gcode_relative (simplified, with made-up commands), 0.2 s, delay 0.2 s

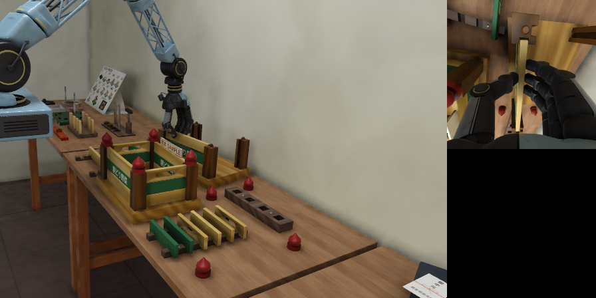R 750 204 177, 11 1 -99, 98 19 11, 7, tips 0 -17 176, 30 14 178, 0 13 178, -30 13 179. Base. Camera -97 -1284 648, 57 77 -30, 82 -57 7

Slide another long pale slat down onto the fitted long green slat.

G91 G1 X-0.5 Y0.1 Z-0.9 A0.0 B0.0 C0.0 S0.0
M100 (thumb) 0.0 -19.0 8.0
M100 (index) 0.0 11.1 4.0
M100 (middle) 0.0 11.0 4.0
M100 (ring) 0.0 12.0 4.9
